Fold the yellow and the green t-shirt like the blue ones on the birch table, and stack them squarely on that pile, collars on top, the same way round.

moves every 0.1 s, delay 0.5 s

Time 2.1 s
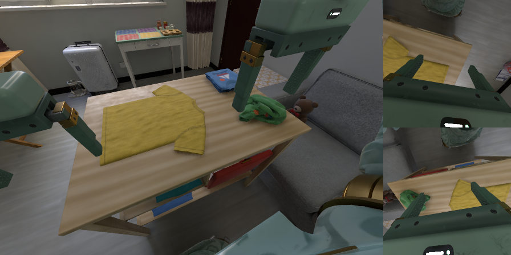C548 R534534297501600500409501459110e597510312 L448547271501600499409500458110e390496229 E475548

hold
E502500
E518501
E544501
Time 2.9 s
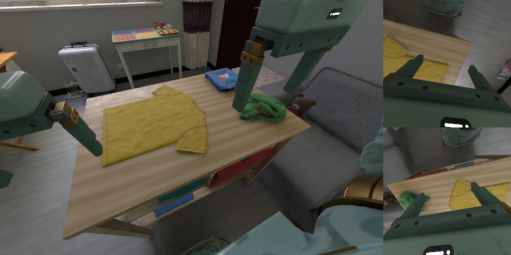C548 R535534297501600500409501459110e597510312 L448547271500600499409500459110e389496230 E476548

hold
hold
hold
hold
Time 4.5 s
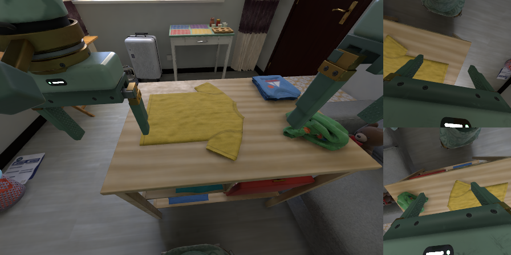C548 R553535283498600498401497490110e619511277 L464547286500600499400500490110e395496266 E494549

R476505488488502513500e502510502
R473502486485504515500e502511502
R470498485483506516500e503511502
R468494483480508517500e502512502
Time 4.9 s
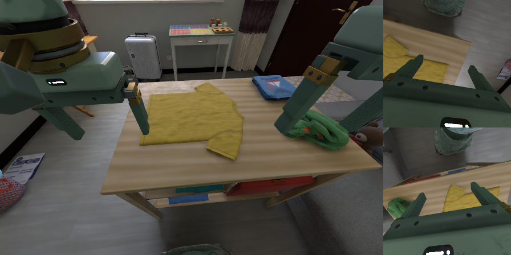C548 R548538281490599491401489489110e619513278 L464547286500600499400500490110e395496266 E494549

R466489482477510518500e501514503
R465483485473512518500e503517503
R464477489469515518500e502515502
R464470493466518518500e504516500
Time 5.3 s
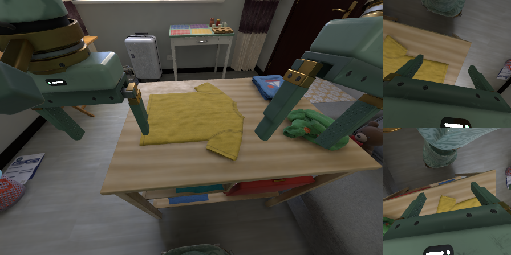C548 R539540277472593475405470495110e619517280 L464547286500600499400500490110e395496266 E494549

R466465500462520516500e503518501
R469462511458522515500e503518500
R472462524454523513500e503518500
R476466537451525511500e503519499
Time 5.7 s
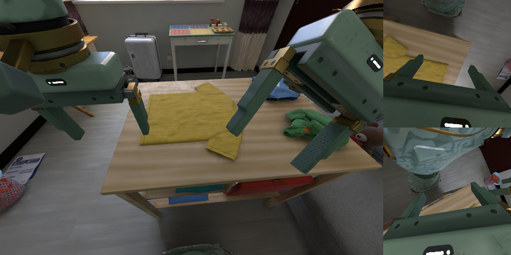C548 R523535270444567452418450526110e619524282 L464547286500600499400500490110e395496266 E494549

R481473549448526509500e503519498
R487484559445526507500e503519497
R492499568443526505500e503519497
R498516573442527503500
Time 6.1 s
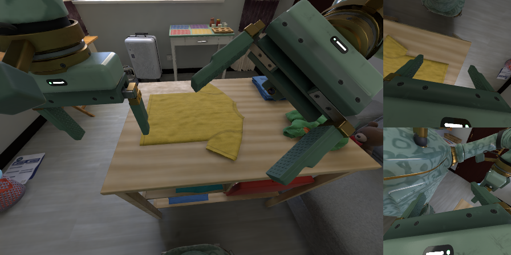C548 R509521272418523447443462573110e620530282 L464547286500600499400500490110e395496266 E494549

R504534573441527500500
R509551569440526499500
R513564560440525497500
R515571547441525496500e499514499
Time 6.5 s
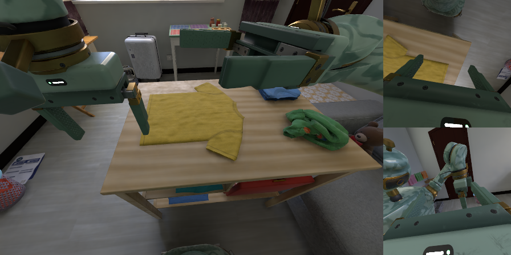C548 R501511292404483480476524594110e621537282 L464547286500600499400500490110e395496266 E494549

R515569534442524496500e496512503
R513565521444523497500
R512557512448523497500
R512551502452523496500e488501513
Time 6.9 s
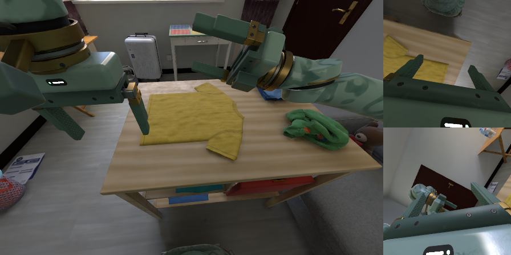C548 R503527322406488531504588547110e622544280 L464547286500600499400500490110e395496266 E494549

R514546493455523495500e488501513
R515543485458522493500e489500512
R516537480462521491500e487498512
R517531477467519489500e488498511
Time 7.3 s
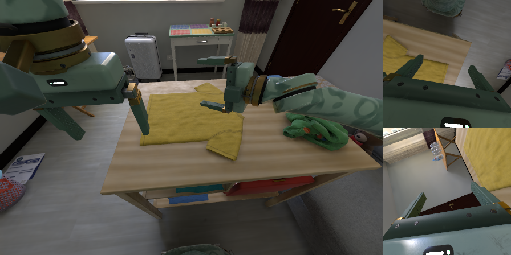C548 R508552334419524553511596474110e620547281 L464547286500600499400500490110e395496266 E494549

R517526475471518487500e487498512
R518521475475516487500e487498511
R518515476478515486500e489498510
R518510478482513486500e489498509
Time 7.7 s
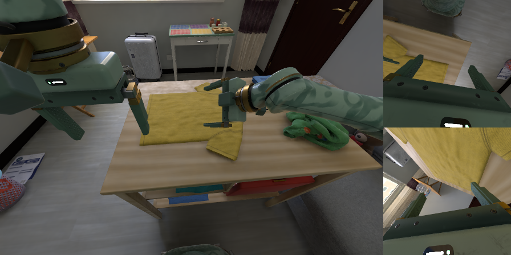C548 R514572332439563547497558419110e616548286 L464547286500600499400500490110e395496266 E494549

R516507480485511487500e490497508
R515504483488509488500e491498507
R514502485490507489500e492498506
R512500488492506490500e492498506
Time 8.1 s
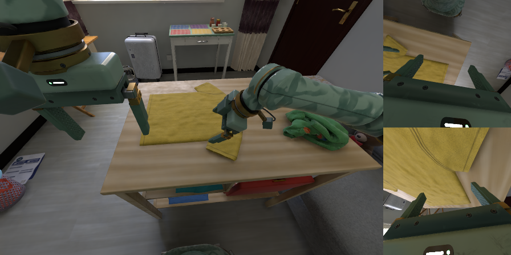C548 R521583323461588528480521404110e611547290 L464547286500600499400500490110e395496266 E494549

R510499490494505491500e493498505
R508499492495504492500e493499505
R507499494497503494500e495499503
R505499496498502495500e495499503
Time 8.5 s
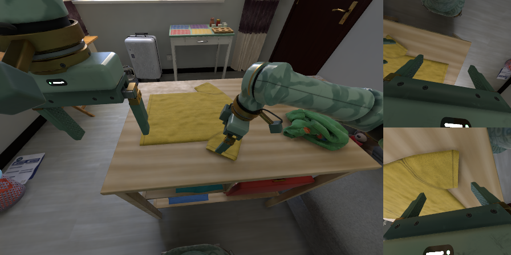C548 R529587314483598510465503407110e606547294 L464547286500600499400500490110e395496266 E494549

R503498497498501497500e497499502
R502499498499501498500
hold
hold
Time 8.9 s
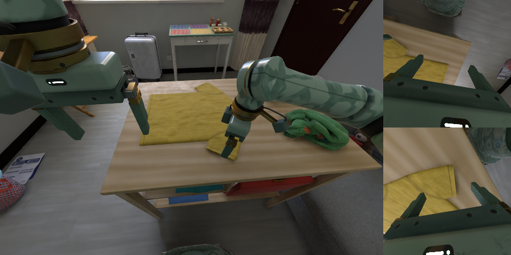C548 R533587310496600502458500409110e604546296 L464547286500600499400500490110e395496266 E494549

hold
R500500499500500500460 L500502501500502500460
R500501499500500500460 L499505503500505500460
R500502499500500500460 L499508505500507500460
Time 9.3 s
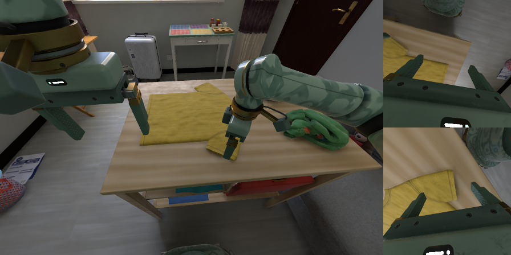C548 R534587309500600500457500410110e603546296 L464547286500600499400500490110e395496266 E494549

R500502500500500500460 L498509505500508500468
R500502500 L498510506500509500500
R500502500 L498511508500510500500
R500503499 L498513509500512500500
R500503499 L497515509501513500500
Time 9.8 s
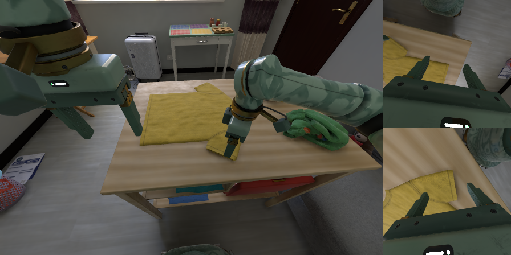C548 R534587309500600500456500410078e603546296 L464548287500600499400500493070e395497267 E494549

R500503499 L497516510501514500500
R500504499 L497517511500515500500
R500504500 L497519512500516500500
R500504500 L497520512500517500500
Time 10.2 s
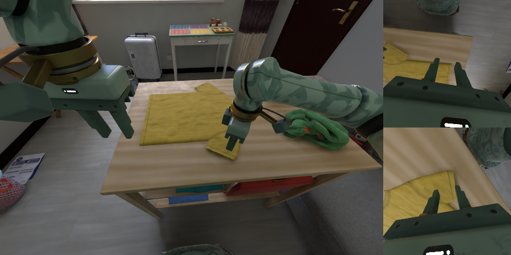C548 R534588309500600500456500410038e603547296 L463553290500600498400500508038e394503270 E494549

R500504499 L496520513501517500500
R500505499 L496520513501518500500
R500505499 L497521514501518500500
R500505499 L497521514500518500500
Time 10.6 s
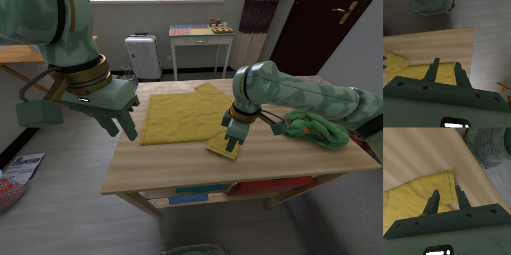C548 R534590309500600500456500410038e603548296 L462559294500600499404500526038e393509273 E494549

R500505499 L496521514500519501500e500526506
R500505500 L496521513501519500500e501527505
R500504500 L496521513501518500500e501526504
R500504499 L496521514501518500500
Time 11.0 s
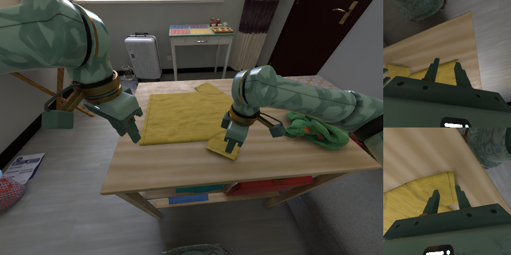C548 R534592309500600500456500410038e603549295 L460568300500600499413501550038e393518276 E494549

R500505499 L497520513500518500500
R501505499 L497519512500517500500
R501504500 L497519512501516500500
R500503500 L497518512501515500500
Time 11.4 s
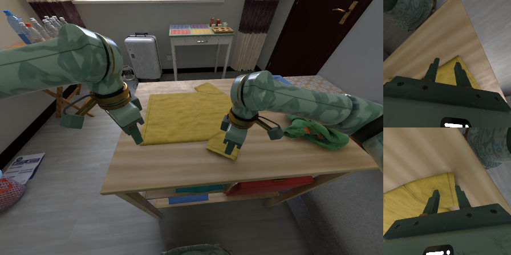C548 R534594309500600500456500410038e603551295 L459578306500600499432501573038e393532279 E494549

R499503499 L497516511501515500500
R500504499 L497515510500514500500
R500503499 L497514509500512500500
R500503500 L498513507500511500500
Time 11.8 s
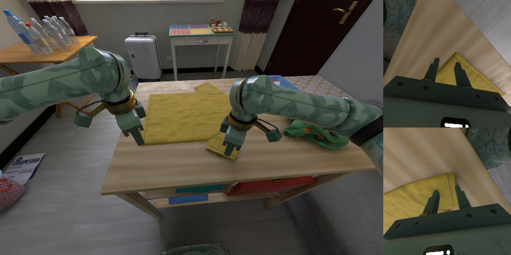C548 R534596308500600500457500410038e604553295 L458585311500600499450501587038e394538280 E494549

R500502500 L499511507501510500500
R500502499 L499509506501509500500
R500501499 L498508505501507500500
R500501499 L499506504500505500500
